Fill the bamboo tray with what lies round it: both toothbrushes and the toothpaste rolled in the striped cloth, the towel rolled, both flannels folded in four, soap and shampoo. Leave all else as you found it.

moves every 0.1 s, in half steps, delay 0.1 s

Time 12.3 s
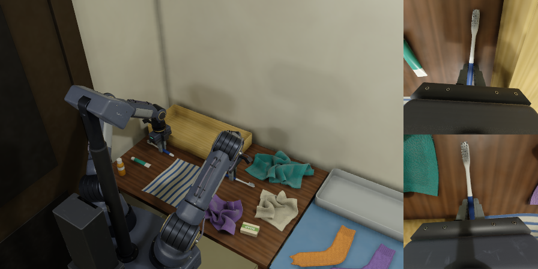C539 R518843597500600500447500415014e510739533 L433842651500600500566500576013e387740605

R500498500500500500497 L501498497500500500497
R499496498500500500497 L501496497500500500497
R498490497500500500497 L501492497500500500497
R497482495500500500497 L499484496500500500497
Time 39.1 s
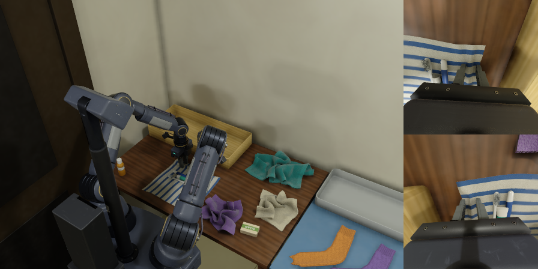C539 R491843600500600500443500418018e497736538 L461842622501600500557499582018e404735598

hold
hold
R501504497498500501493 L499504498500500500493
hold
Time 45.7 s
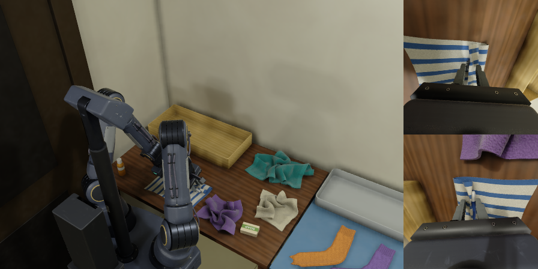C539 R477838580521593530447537423024e466715523 L447838601521593531552463576024e403713570

R499500496 L498500497
R498500494 L497500495
R494502492498500501500 L494502492498500501500
R493502490 L495502489
R494502487497500502500 L493502486497500502500
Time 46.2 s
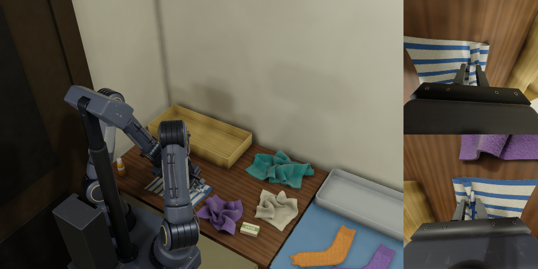C539 R477838579521593530447537423024e465715523 L446838601521593531553463577024e403713570

R493502486 L491502484
R491504484497500502500 L490504485497500502500
R489504484495500503500 L489504484495500503500
R489502484495500503500 L489502484495500503500
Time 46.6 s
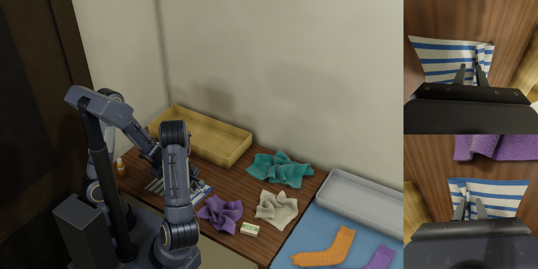C539 R475839576520594528447534423024e466715522 L445839598520594529553465577024e403712570

R489500484495500503508 L489500484495500503508
R487498482493500505500 L489498484493500505500
R489494481492500506500 L489494484492500506500
R489490481490500507500 L487492482491500508500
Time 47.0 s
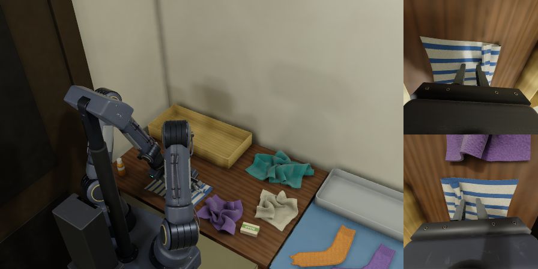C539 R473839573517595524446530421024e469715522 L442839595517595525554470579024e400712571

R488488479488500508500 L487488477490500510500
R486488480487500509500 L487488477487500509500
R487488482487500509500 L487486482487500506500
R490488485490500507500 L490490485490500507500
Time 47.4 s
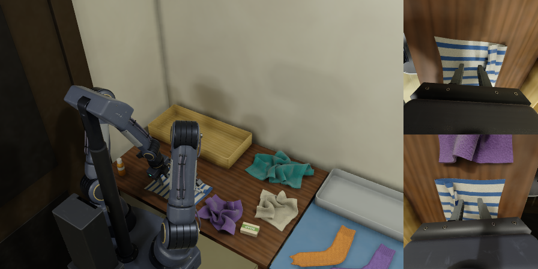C539 R470837569512598516445520419032e477714519 L440837591511598517555479581032e394713574

R493490490493500505500 L495492489493500505500
R495496493 L497496492
L498498497498500501500
hold
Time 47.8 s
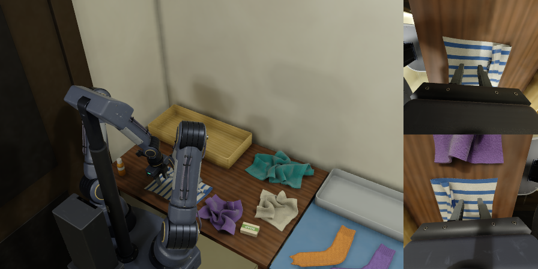C539 R469836568509599511444514418032e481714518 L438836589508599512556485582032e390713575

hold
hold
hold
R506498501498500501492 L501498504500500500492
R511498505 L502498510498500501500
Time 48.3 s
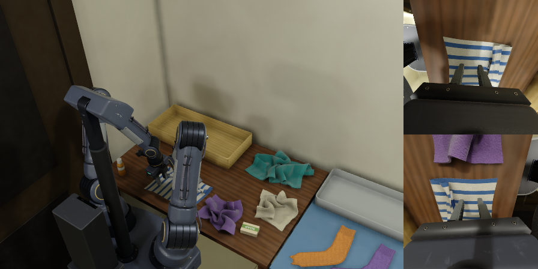C539 R469836567509599511444514418032e481714518 L438836589508599512556486582032e390713575

R520498511498500504500 L505498521497500502500
R527498515496500505492 L504498531495500503500
R538498520493502505500 L506498540493500505492
R539498521493500505496 L508498543493500505500
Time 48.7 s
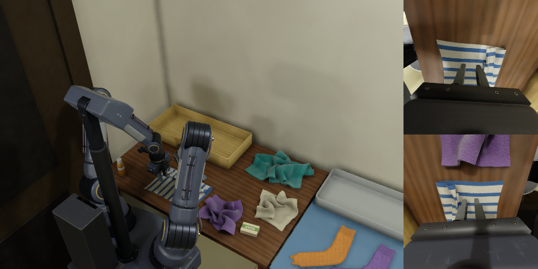C539 R474835570506599508444510418016e485715519 L439835595506599509556490582017e390714578

R540498523492500506500 L507498546493500505496
R540496523492500506500 L507496549493500505500
R539498521493500505500 L506498544493500505500
R534498518496500505500 L507498539495500503500
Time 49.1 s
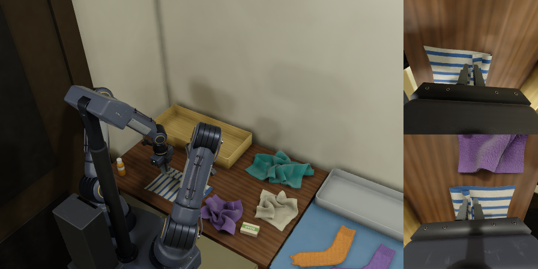C539 R482835576502600502443503418012e493719521 L441835605502600503557496582012e390718584

R526498513 L506498530495500503500
R522498511498500501500 L503498522
R515502507 L502502513
R508506504 L501506509
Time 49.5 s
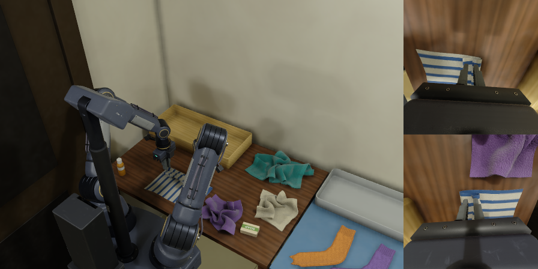C539 R488835579500600500443500418012e498722523 L442835611500600500557500582012e391721588

R506514501 L500512507
R506518501 L501518504
R506520501 L501520504502500499500
R506520501502502499500 L502520503
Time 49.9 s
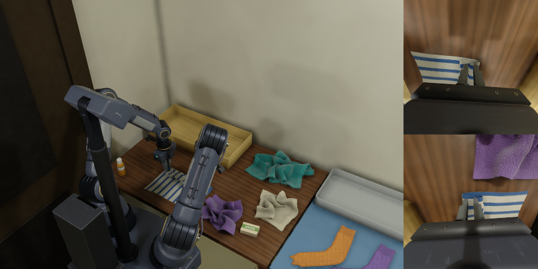C539 R489838580500600500443500418012e498724524 L442838612500600500557500582012e392723589

R503516501 L501514502
R500510500 L500510500
R499504498
hold
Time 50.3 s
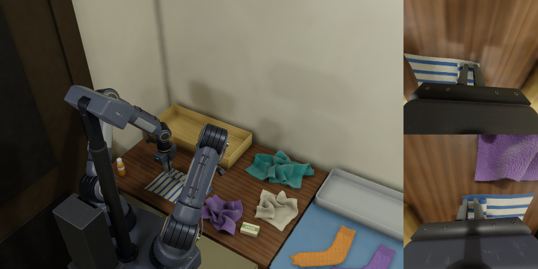C539 R489841580500600501443501418012e498725527 L442841613501600501557499582012e393725591

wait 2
L501500497
R499500498
R499502498 L501502497
L499502498
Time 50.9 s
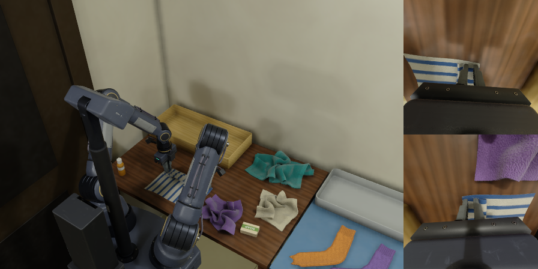C539 R489842580500600501443501418012e498725527 L443842613501600501557499582012e394725591

R501502497 L499504498
R501504497
L499504498
R499504498
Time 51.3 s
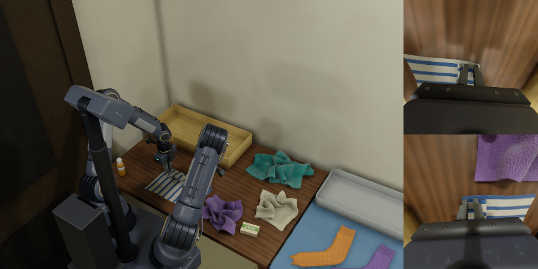C539 R489842580500600501443501418012e498726527 L442842613501600501557499582012e394725591

R499502498500500500505 L499502498500500500506
R499502496 L498502497
R498502494500500500511 L495502493500500500512
R496502491 L494504492
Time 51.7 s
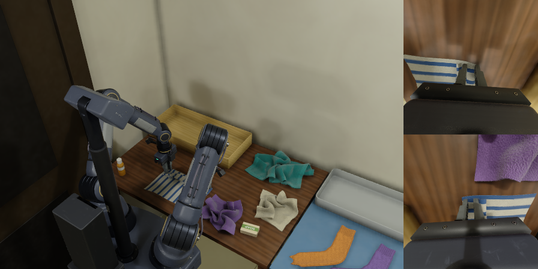C539 R489842580500600501443501418016e498726527 L442842613501600501557499582023e394725591

R494502492500500500506 L494502492500500500507
R496502491 L493502490
R496500491500500500506 L493502490502500499506
R496500491 L494502492
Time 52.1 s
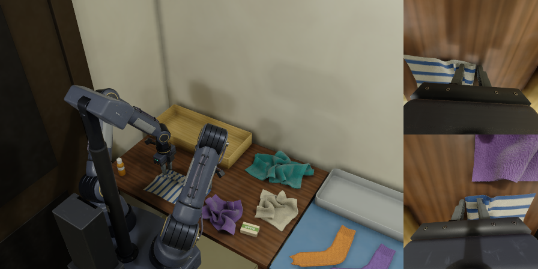C539 R489842579500600501443501418034e498725527 L442842612501600501557499582036e393725591

R496500491500500500506 L493502493500500500506
R496502491 L493502493
R496502491500500500506 L493502490500500500506
R496502491 L493502490
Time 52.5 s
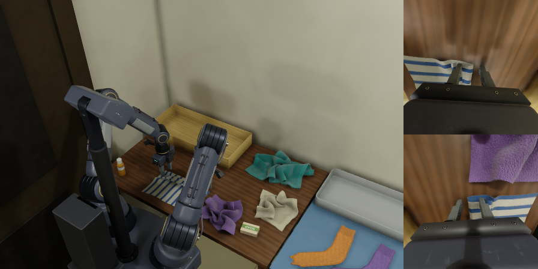C539 R488842577500600501443501418046e498725526 L441842611501600501557498582047e393724590

R497502492502500499505 L494504492501500502506
R497502492 L493504493
R497502492500500500506 L493502493500500500507
R496502491 L492502491
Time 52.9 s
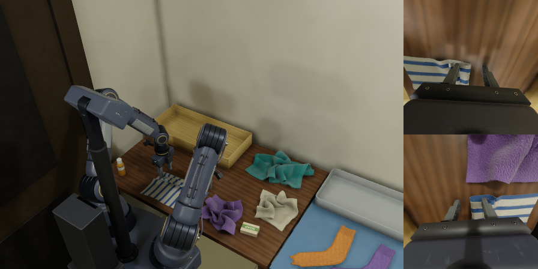C539 R487842576500600501443501418056e497724526 L440842609501600501557499582059e393723590

R496502491500500500506 L494502492502500499506
R496502491 L493504493
R497502492502500499506 L493502493500500500506
R497502492 L493502493
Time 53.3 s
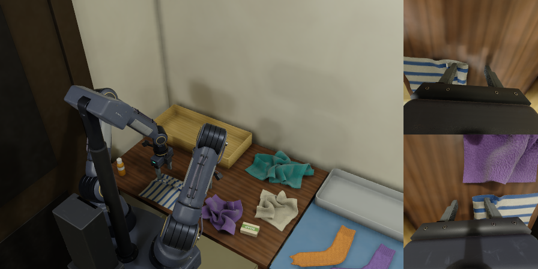C539 R486842575500600501443501418068e497724525 L439842608501600501557498582071e392723589

R497502492 L494502492
R499502491
hold
hold
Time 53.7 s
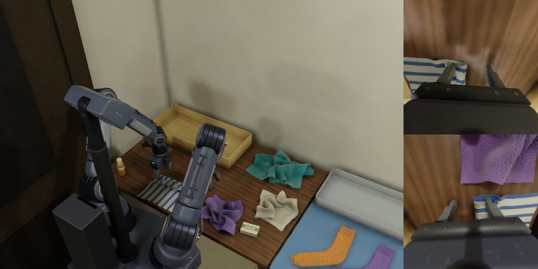C539 R486842574500600501443501418068e497723525 L438842607501600501557499582072e392722589

hold
R502502499 L500502500
R503502501 L501502502
R506502505 L503502505
R510502510 L507502510
R513502515 L511502516
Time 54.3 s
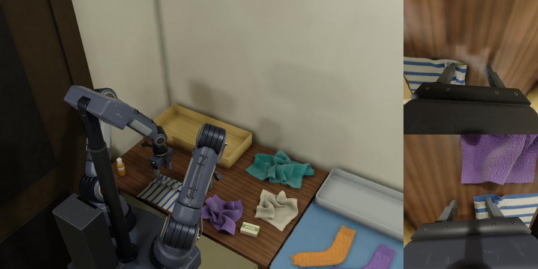C539 R486842574500600501443501418069e497723525 L438842608501600500557499582072e392723589

R515502519 L514502520
R516500520 L514500524
R519500524 L516502523
R516502523 L516502523
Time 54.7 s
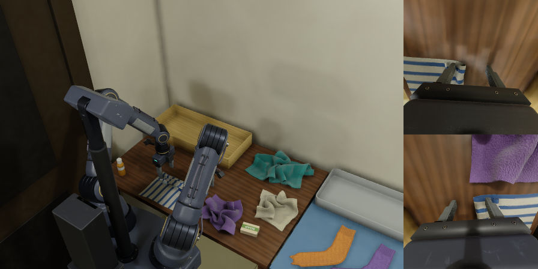C539 R489842578500600501443501418069e499725526 L441842612501600500557499582072e393724591

R516502523 L516500523
R515500521 L515500521
R514500517 L514502517
R511502512 L511502512
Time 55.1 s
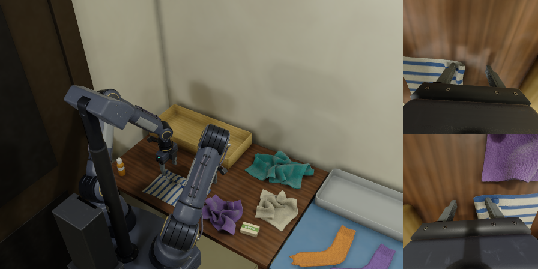C539 R492842583500600501443501418069e500728528 L444842616501600500557499582072e395727593

R506502508 L506500508
R503500505 L503500505
hold
hold
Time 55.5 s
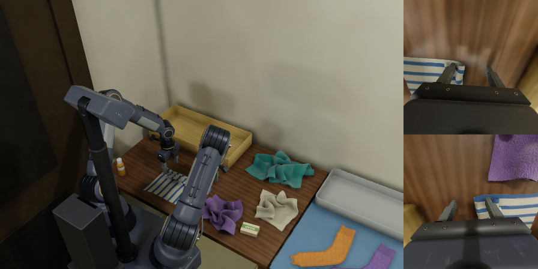C539 R493842585500600501443501418069e501729529 L445842618501600500557499582072e395728594

hold
hold
R502492499500498500500 L500492500
R501484497 L500486500
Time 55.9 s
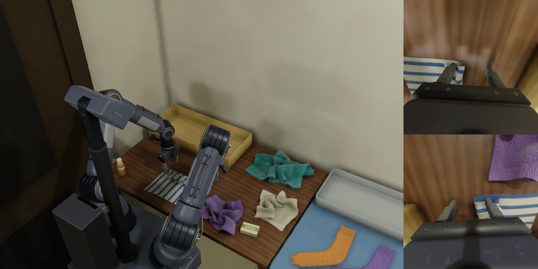C539 R493842585500600501443501418069e501729529 L445842618501600501557499582072e395728594

R499478498 L501480497
R497480495500500500492 L498480494500502500492
R494486492 L495486489
R491494487 L490494485
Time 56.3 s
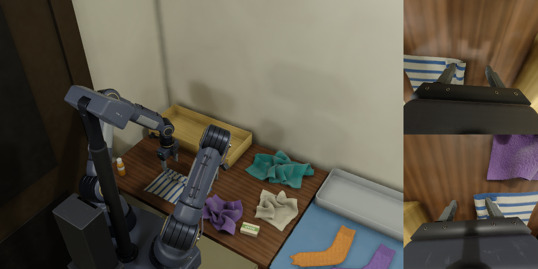C539 R493839585500600500443500418068e501727527 L445838618501600501557499582072e394726592

R485498479 L487498477
R481500472500500500492 L482500471501500502492
R478500469 L480500468
R479500470500500500492 L480500468500500500492
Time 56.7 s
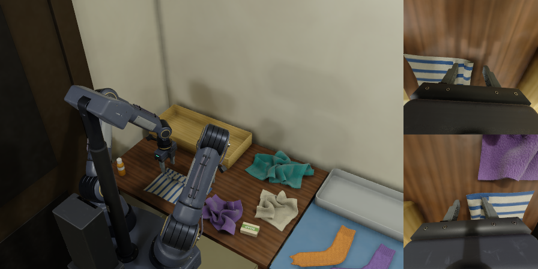C539 R490838581500600500443500417053e499725525 L442838613500600501557499582059e393724590

R483498475 L483498475
R487498485500500500492 L489498484500500500492
R493500490 L493500490
R499500496500500500492 L498500494500500500492
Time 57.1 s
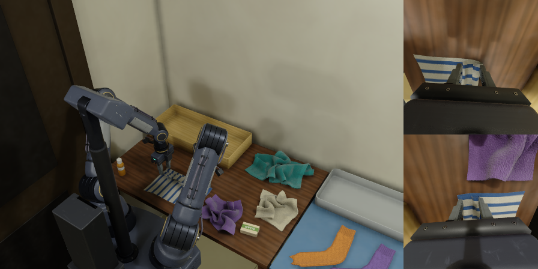C539 R487838576500600500443500418037e498723523 L439838609500600501557499582043e391722588

L501498497
R499498498500500500495 L501498497500500500492
L499498498
R499498498500500500493 L499498498500500500490
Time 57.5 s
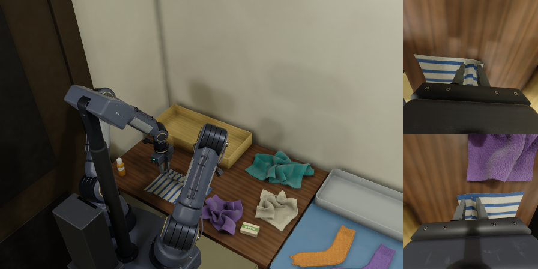C539 R487838576500600500443500418024e498723523 L439838609500600501557499582027e391721588

R499500496502500499500 L498500497
R497500492 L497500495502498499500
R495502489503500498500 L494500492503498498500
R492502488505500497500 L495500489
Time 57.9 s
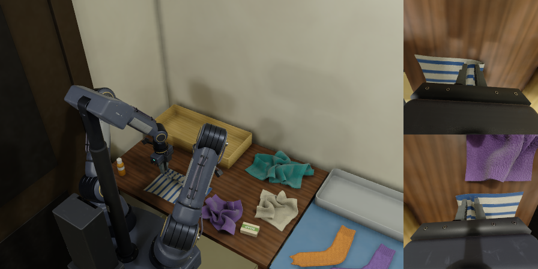C539 R487838575501600501443501418017e497722523 L439839608501600502557498582017e390721588

R493504490 L495504489503500498500
R494504492503500498500 L494504492
R498508494 L497506495
R499510496 L499508498
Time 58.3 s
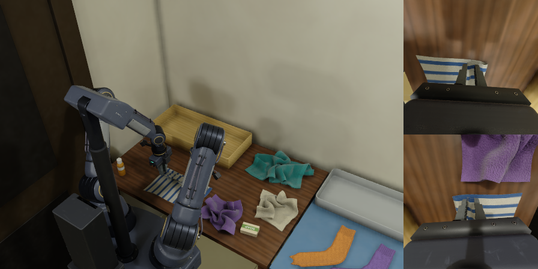C539 R485840574503600504443505418017e496721522 L438839607502600503557496582017e390720586

R501510497 L501510497
R499508498 L502508499
R499504498 L501504497
hold
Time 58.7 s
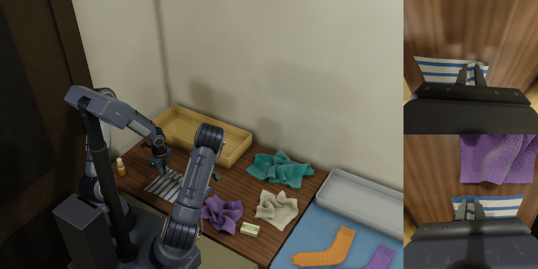C539 R485842574503600504443505418017e495722524 L438841607502600503557496582017e391721587

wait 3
R500500500 L499500498
hold
R499502498 L499502498
hold
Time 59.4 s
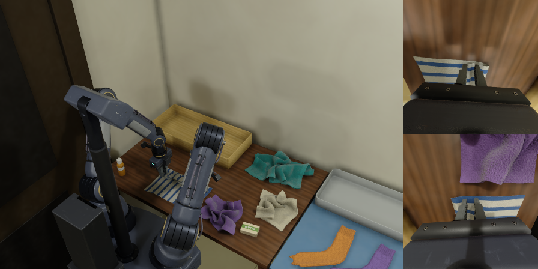C539 R486842574503600504443505418017e495722524 L438842607502600503557496582017e391721587

hold
R502500499500500500493 L500500500500500500493
R503500501 L502500503
R503500505 L506502505
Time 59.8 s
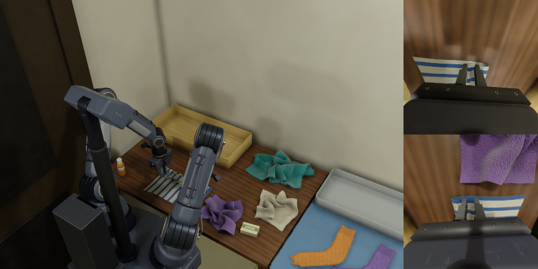C539 R486842574503600504443505418017e495722524 L438842607502600503557496582017e392721588

R506500508 L507502507
R507500507 L505502507
R504500502500500500497 L502502503500500500497
hold
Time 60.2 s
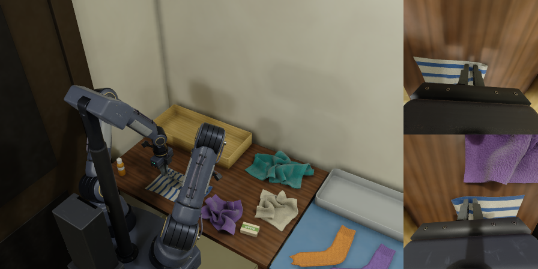C539 R487842576503600504443505418004e496723525 L439842609502600503557496582004e392722589

R499500498500500500497 L501500497502500499497
hold
hold
hold
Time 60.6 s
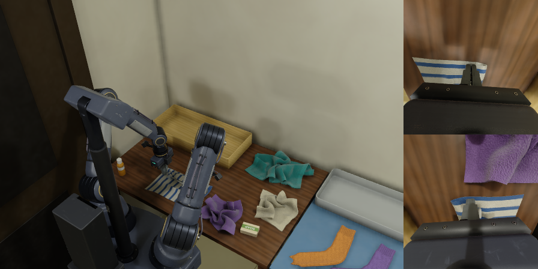C539 R487842576503600504443504418000e496723525 L439842609502600504556496582002e392722588

hold
R501496497
R501490497
R499484496
R498482497500502500530
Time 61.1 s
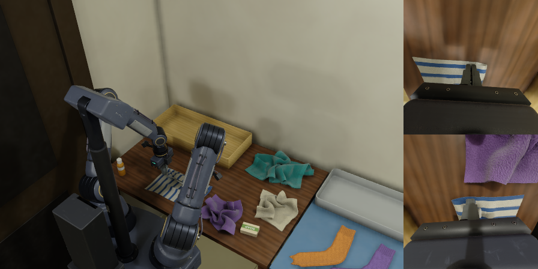C539 R487842575503600504443504418000e496723524 L439842609502600504556496582002e392722588

R498486497
hold
R499496496
hold
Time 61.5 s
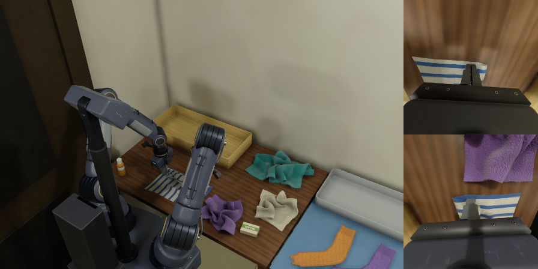C539 R486839575503600504443504418000e496721523 L439842609502600504556495582002e392722588

hold
hold
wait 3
R499502498
R496506498502498499503
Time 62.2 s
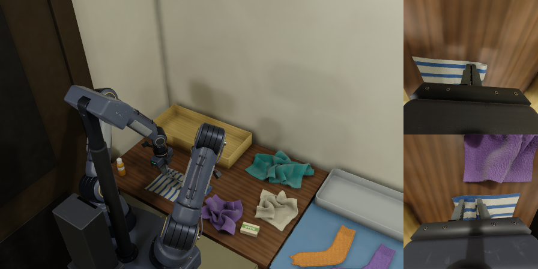C539 R486839575503600503443504418030e496721522 L439842609502600504556495582002e392722588

R496510498
R494512499503498498500
R496510501
R497508499
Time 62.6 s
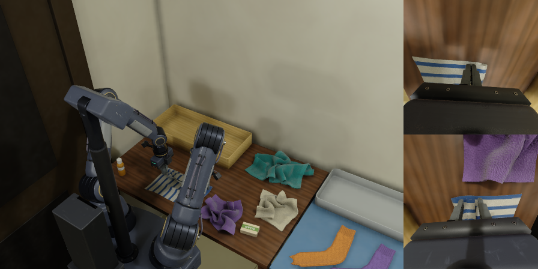C539 R486841575503600505444506418033e495722524 L439842608502600504556495582002e392722588

hold
hold
R499498498502500499497
hold
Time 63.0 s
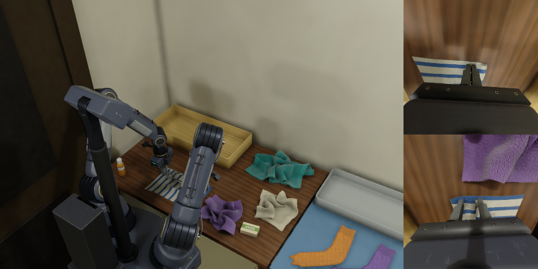C539 R486842575504600505444506417033e495722524 L439842608502600504556495582002e392722588

hold
R501500497
hold
hold
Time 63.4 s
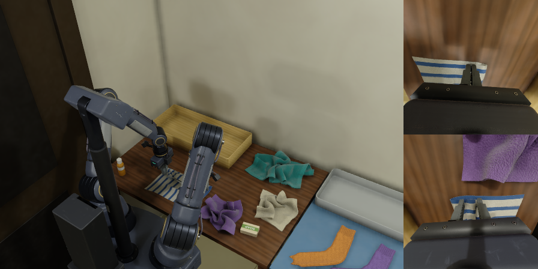C539 R485842575504600506444507417030e494722524 L439842608502600504556495582002e392722588

hold
R499500498500500500503
R499500498500500500503
R499502498500500500503
R501502497501500502503
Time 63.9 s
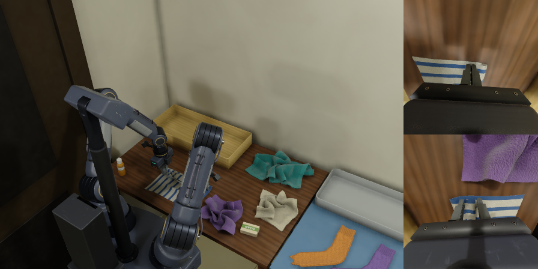C539 R485842575504600506444507418030e494722524 L439842608502600504556495582002e392722588

R501502497501500502503
R501502497500500500497
hold
hold
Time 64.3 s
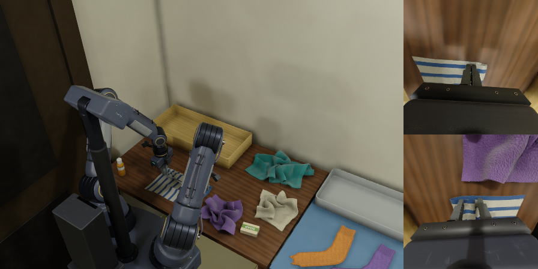C539 R485842575504600506444507417033e495722524 L439842608502600504556495582002e392722588

hold
hold
R499500498500500500495
R497500495
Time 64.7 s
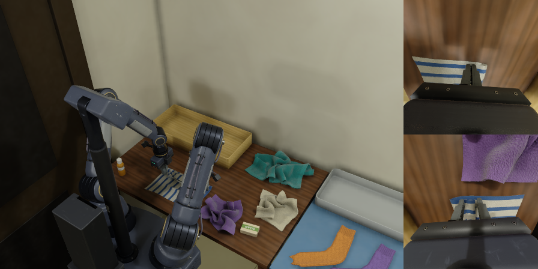C539 R485842575504600506444507417030e495722524 L439842608502600504556495582002e392722588

R497502492500500500494
R496502491
R497502492500500500494
R495500493
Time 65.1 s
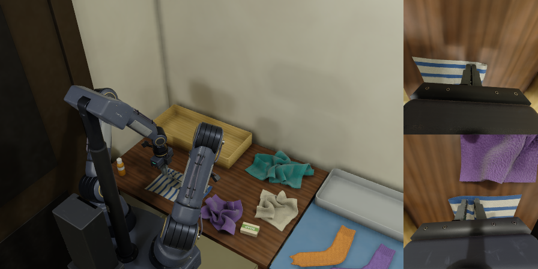C539 R485842574504600505444506417019e494722524 L439842608502600504556495582002e392722588

R494500492502500499495
R491502487
R493502486500500500497
hold
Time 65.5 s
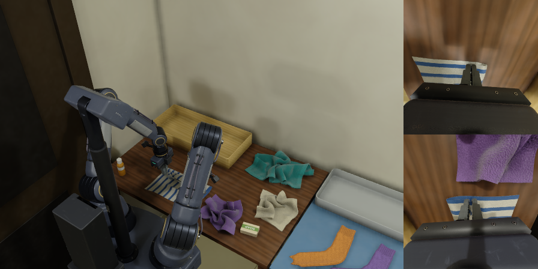C539 R484842573504600506444507417007e493721524 L439842608502600504556495582002e392722588

hold
hold
R499502498500500500497
hold
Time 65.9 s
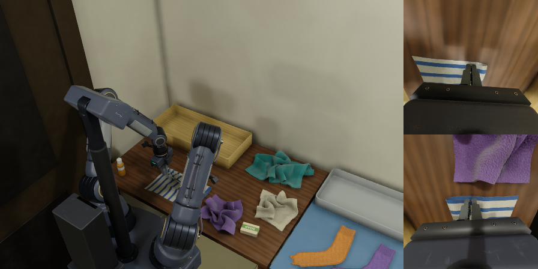C539 R483842572504600506444507417006e493721523 L439842608502600504556495582002e392722588

hold
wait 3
R502496499 L500496500498500501500
R504490502498500501500 L501492502
R508482509497502502500 L504484502497500502500
